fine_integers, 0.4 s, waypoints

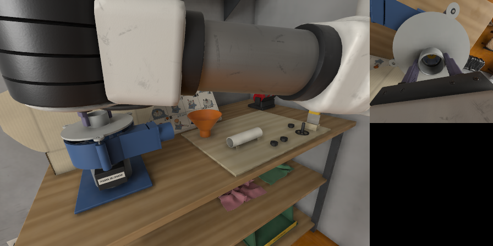R 716 347 220, 0 0 -100, -53 85 0, 59. Base. Camera 186 326 362, 84 -40 -36, -46 -88 -9
71580,34724,22042,8607,-30178,5,5947,0,0,0

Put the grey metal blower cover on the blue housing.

71515,34703,20750,8606,-30175,3,4955,-14,-13,-1
